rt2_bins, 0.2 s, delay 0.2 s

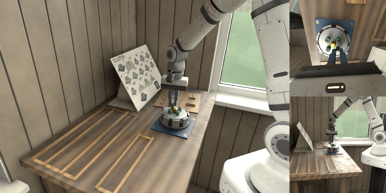R 154 -456 106, 0 0 -100, 80 -60 0, 12. Base. Camera 540 220 507, -31 -84 -44, -94 34 1

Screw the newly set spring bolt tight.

0 128 128 128 128 128 45 254 128 128 128
